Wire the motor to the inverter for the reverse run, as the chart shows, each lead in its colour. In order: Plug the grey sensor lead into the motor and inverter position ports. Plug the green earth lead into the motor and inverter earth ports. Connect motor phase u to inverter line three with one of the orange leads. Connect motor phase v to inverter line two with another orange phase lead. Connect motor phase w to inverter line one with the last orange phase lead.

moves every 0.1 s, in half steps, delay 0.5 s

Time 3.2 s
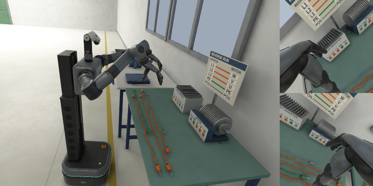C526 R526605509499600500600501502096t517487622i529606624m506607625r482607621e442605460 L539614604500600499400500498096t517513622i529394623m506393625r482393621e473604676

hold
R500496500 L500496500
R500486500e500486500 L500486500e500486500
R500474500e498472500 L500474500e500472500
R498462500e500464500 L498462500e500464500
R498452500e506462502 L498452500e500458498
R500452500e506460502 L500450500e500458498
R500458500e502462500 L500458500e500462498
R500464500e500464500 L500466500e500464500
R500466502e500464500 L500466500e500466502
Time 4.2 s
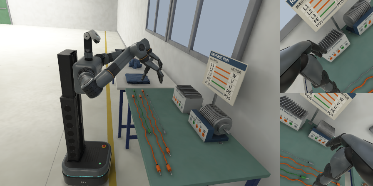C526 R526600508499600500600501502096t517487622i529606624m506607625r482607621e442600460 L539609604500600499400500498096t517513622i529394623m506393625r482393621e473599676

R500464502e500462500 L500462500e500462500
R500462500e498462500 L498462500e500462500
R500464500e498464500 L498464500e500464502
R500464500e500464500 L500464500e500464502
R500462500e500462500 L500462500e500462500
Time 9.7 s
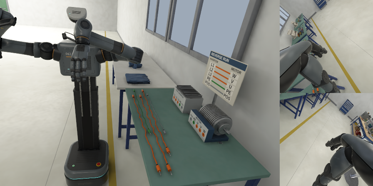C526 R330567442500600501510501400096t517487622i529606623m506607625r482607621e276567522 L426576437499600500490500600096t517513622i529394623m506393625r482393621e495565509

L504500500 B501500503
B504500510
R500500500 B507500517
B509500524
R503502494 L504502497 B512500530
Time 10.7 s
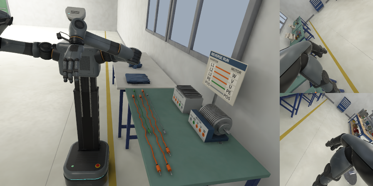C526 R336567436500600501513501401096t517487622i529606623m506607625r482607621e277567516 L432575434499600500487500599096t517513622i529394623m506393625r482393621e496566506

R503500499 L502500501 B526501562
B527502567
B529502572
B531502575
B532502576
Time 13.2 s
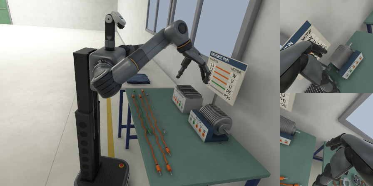C526 R573567440499600500600501492096t517487622i529606623m506607625r482607621e480567399 L595576533500600499400500508096t517513622i529394623m506393625r482393621e537566610

R494498497 L496498498 B511501528
B509501522
B506501516
L499498496 B503501510
R498498498
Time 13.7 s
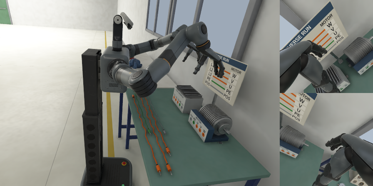C526 R593567459499600500600501507096t517487622i529606623m506607625r482607621e511567406 L601576555500600499400500493096t517513622i529394623m506393625r482393621e531566624

hold
R496498497
R498500500
hold
hold
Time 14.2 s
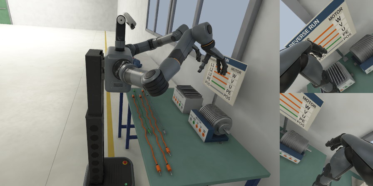C526 R598567465499600499599501511096t517487622i529606623m506607625r482607621e519567409 L602576561500600499401500489096t517513622i529394623m506393625r482393621e530566628

hold
hold
hold
B500500500 E499504
E495518
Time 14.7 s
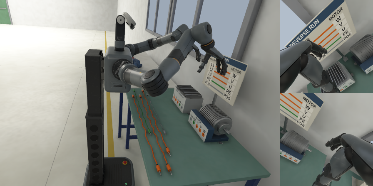C526 R598567466499600500599501511096t517487622i529606623m506607625r482607621e519567409 L602576561500600499401500488096t517513622i529394623m506393625r482393621e529565628

E490534
E489539
hold
hold
hold
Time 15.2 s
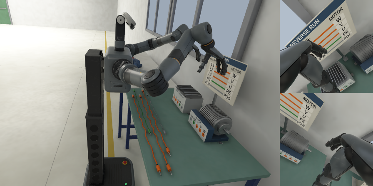C526 R598567466499600500599501511096t517487622i529606623m506607625r482607621e519567409 L602575561500600499401500488096t517513622i529394623m506393625r482393621e529565628

hold
hold
hold
hold
hold
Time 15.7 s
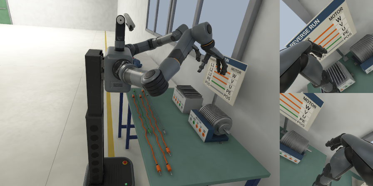C526 R598567466499600500599501511096t517487622i529606623m506607625r482607621e519567409 L602575561500600499401500488096t517513622i529394623m506393625r482393621e529565628

Lm500510501r500504501
Lm500534493r502523499
Li500501500m500555472r505557482
Lm500551457r505561457
Lm500529461r503542451
Lm500510478
Lr500502486
Lm500501495r500500494
Lm500500496r500499495
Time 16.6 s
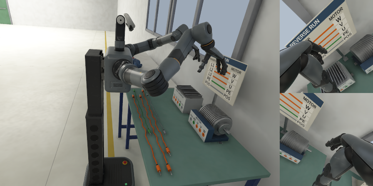C526 R598567466499600500599501511096t517487622i529606623m506607625r482607621e519567409 L602576561500600499401500488073t517513622i529395624m506451592r487455594e529565628

Rm500491501r500497501
Rm500466493r502477499
Ri500499500m500444472r505443481
Rm500448457r505439456
Rm500470461r503459450
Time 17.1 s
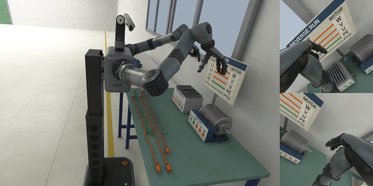C526 R598567466499600500599501511096t517487622i529606623m506607625r482607621e519567409 L602576561500600499401500488071t517513622i529395624m506456576r487460568e529565628

hold
Rm500497491
Rm500500495r500500494
R502500500t500504501i499491501 L502500502500500498500t500496501i499509501
R512502498499504494500t500509502i499486502 L509502505501500494500t500491502i499514502
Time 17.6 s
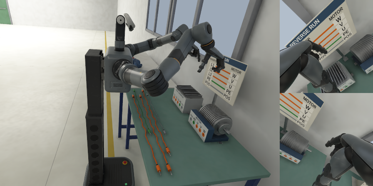C526 R598567466499600500599501511072t517487622i529605624m506546586r487542583e519567409 L602575561500600499401500488071t517513622i529395624m506456575r487460567e529565628

R529506496500508488500t500511502i499484498m500500499r500500499 L519508510504502486500t500489502i499516498
R551512492499514478500t500512500i499487492 L532514520507504475500t500488501i499513492
R570514489496518469500t500511496i499488487 L543518528508506467500t500489496i499512487
R580514492493516459500t500510492i499489487 L549522530511510459500t500490492i499511487
R583512496492514453500t500512485i499490491 L547524530516514456500t500490487i499510492
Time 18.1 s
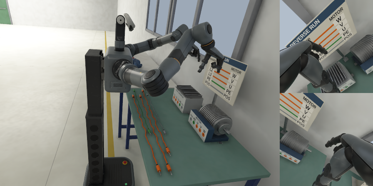C526 R600567465502600499600498509060t517493623i528594625m506544576r487540567e519567409 L603576562503600500401503489060t517507623i528406625m506456575r487460567e529566628

R578512502490508450500t500511487i499490496 L537528525516518456500t500489487i499510496
R569512513488498450500t500510491 L528532520517524458500t500489491i499509499
R555516527486488450500t500510497i499495500 L516538516519528462500t500490495i500506499
R543522542484480452500t500506499i500496500 L508542515522532467500t500491498i500504500
R531530558479470457500e502530500 L500548516526536473500t500496499e447524534
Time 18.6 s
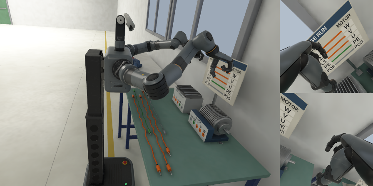C526 R619570463530595493595469497034t517509616i527576610m506544575r487540567e522572410 L615580569533594507406534498035t517491617i527424610m506456575r487460567e524573635

R519540573476462463500t500502500i500498500e500550504 L492554515527538477500e445518534
R504550583474454469500t500502500e498562504 L484558516531540482500t500499500
R491560590473448472500t500502500e495558505 L481560520536542486500t500497500
R478564594470442478500 L477554523538544489500t500501500i500501499
R468566595468438482500t500502499i500496499m500500499r500500499 L475546525540546489500t500498499i500504498m500500498r500500499
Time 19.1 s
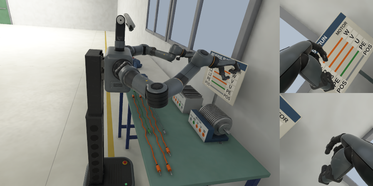C526 R635575473571569488570432520017t517522608i526567609m506544575r487540567e523582410 L620591574566574509428560535015t517477607i526433609m506456575r487460567e512582644

R456564593470436484500t500502500i500499500m500500499 L470536527539546491500t500499500i500501500m500501500r500500501
R448562590471434486500t500503499i500497499 L467530524539546493500t500497500i500502500m500500499r500500499
R439558583471430486500t500501500i500502500m500500501 L463524522537548493500t500499501i500498501m500500501r500500501
R432556574471430486500m500500501r500500501 L459522519537550493500
R426558561473432491500i500502501 L452528516535550496500
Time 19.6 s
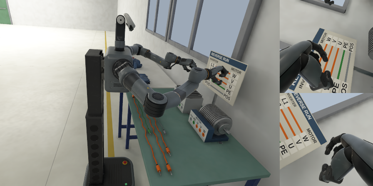C526 R632589496584554510537431562014t517525607i526566609m506544575r487540567e523595412 L615604578578563505455550574014t517476607i526435608m506456575r487460566e498583651

R421564549472432495500 L444536515534552502500
R419576534468434500500 L436554516535552508500
R419592522463438505500 L427572521534552514500
R421610506458442511500 L422596531535550525500
R422626496452446516500 L416614542538546531500
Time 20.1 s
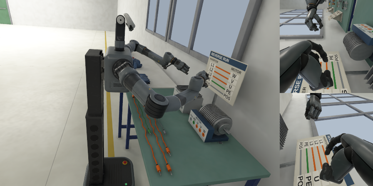C526 R615605519573551546482450585012t517527607i526566608m506544575r487540567e525594413 L604612583581557489498521598012t517474608i526435609m506456575r487460567e490574653

R421642486445448519500 L412630558542542537500
R418652476441448521500 L408642573543538544500
R417656470435450522500 L404650589544536548500
R420654466431450520500 L403648601546534550500
R424642460430450515500 L402640611548530550500
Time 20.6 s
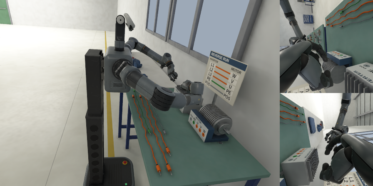C526 R592632524539573556438476575012t517527607i526566609m506544575r487540567e533587418 L583635590563574477543492590012t517474608i526434609m506456575r487460567e489571653

R433624457432452512500 L406622611546528548500
R449596459441458507500 L419594599541524541500
R466568466453466502500 L438564581532520532500
R481540475468476500500 L459538553522512521500
R490522485482486500500 L478520530515506512500
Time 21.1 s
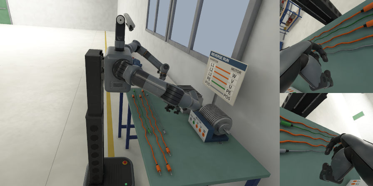C526 R569674513506599513411499546012t517527607i526566609m506544575r487540567e548590435 L555675615520598499575485565012t517474608i526434609m506456575r487460567e497579651

R497508494492494499500 L493506511
hold
hold
hold
hold
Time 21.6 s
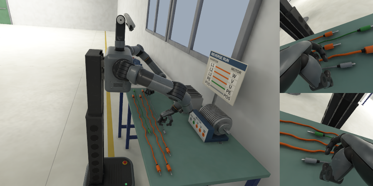C526 R561691504504597477402508518012t517527607i526566609m506544575r487540567e555594452 L539691636496597523587492548012t517474608i526434609m506456575r487460567e503586649

R501502494 L497502510
R500506486 L493506521
R501516478 L488516531
R503524474 L488526535
R503530478 L490532529
R502532486 L496532518e513514494
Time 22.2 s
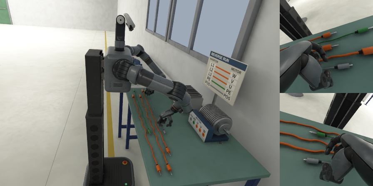C526 R561691503504597476402508517012t517527607i526566609m506544575r487540567e555594452 L539691637496597524587491548012t517474608i526434609m506456575r487460567e503586648

R501526492 L499524510e513508494
R500514496 L500514504e506508497
R500506496 L498508502e498506500
R500506498
hold
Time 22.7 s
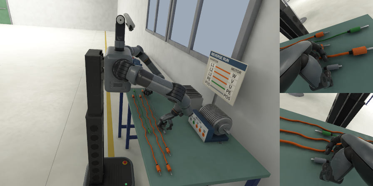C526 R561697498504597476402508517012t517527607i526566609m506544575r487540567e553597450 L536697644496597523587492549012t517474608i526434609m506456575r487460567e503589648

Rt500502500i500497500 Lt500497500i500502501
Rt500505500i500495500 Lt500495500i500504501
hold
Ri500495500 Li500505500
Ri500500499 Lt500498500i500505500
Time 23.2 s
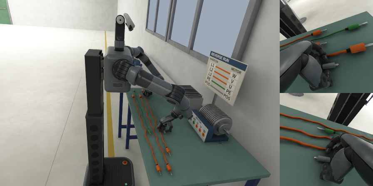C526 R562699498504597476402508517012t517527607i526566609m506544575r487540567e553598451 L536699644496597523587492549012t517474608i526435608m506456575r487460567e504590648

Li500505500
Rt500501501i500501500 Li500500499
Rt500501500 Lt500498500i500500499
Rt500502500i500501500 Lt500497499
Rt500503500 Lt500497500
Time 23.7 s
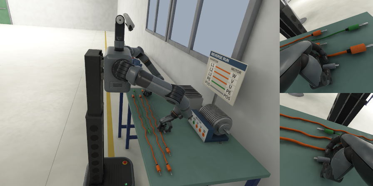C526 R561699498503597476402508517006t517531607i525563609m506544575r487540567e553598451 L536699644495597523587492549006t518469608i525437609m506456575r487460567e504590648

Lt500497500i500501500
Rt500502500i500501501 Li500501500
Rt500502500 Lt500497500i500501500
Li500501500
Li500501500
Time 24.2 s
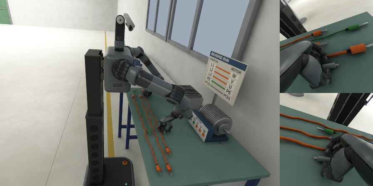C526 R561699498503597476402508517005t518533608i526565608m506544575r487540567e553598451 L536699644495597523587492549003t518466608i526436609m506456575r487460567e504590648

Rt500502500 Lt500497500
hold
Rt500502500 Lt500502500
Rt500502500 Lt501493495i499510496m500500498r500500498
Lt503485490i499517491m500500497r500500497
